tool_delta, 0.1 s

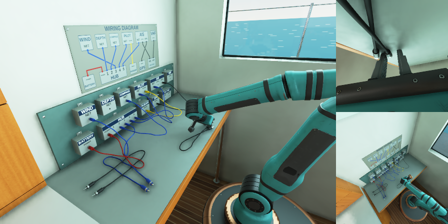R 209 515 872, 44 71 55, -78 0 62, 24. Camera 531, -2 44 90, 100 4 0

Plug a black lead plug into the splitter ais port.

R506502495
